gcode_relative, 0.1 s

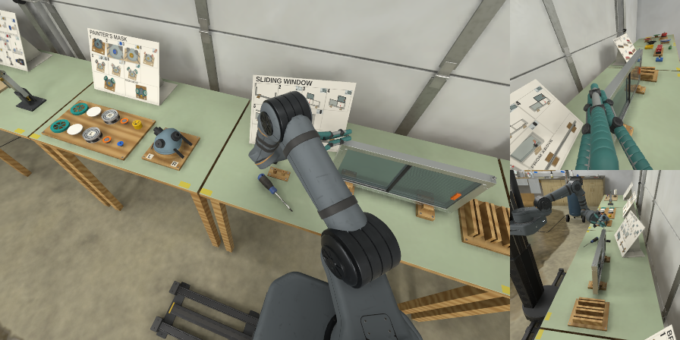R 644 104 273, 65 -76 -9, -63 -59 50, 11. Base. Camera 8 194 880, 54 20 -82, 34 -94 0

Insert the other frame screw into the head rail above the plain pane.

G91 G1 X-0.1 Y0.5 Z-1.6 A0.0 B0.0 C0.0 S0.0
